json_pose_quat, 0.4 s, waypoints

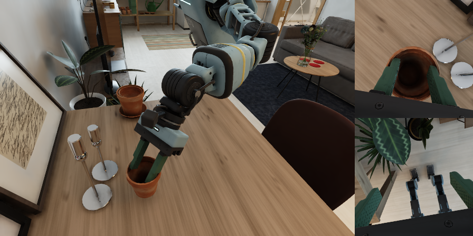R 432 16 321, 0 0 -100, 0 -100 0, 110. L 514 783 113, 51 30 -81, 51 -86 0, 44. Camera 532 1062 480, -25 -75 -61, -96 29 4
{"right": {"position": [0.432, 0.016, 0.321], "rotation": [0.000, -1.000, 0.000, 0.000], "gripper": 0.110}, "left": {"position": [0.514, 0.783, 0.113], "rotation": [0.082, -0.916, -0.253, -0.300], "gripper": 0.044}}

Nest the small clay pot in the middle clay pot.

{"left": {"position": [0.512, 0.696, 0.158], "rotation": [0.081, -0.916, -0.254, -0.300], "gripper": 0.059}}
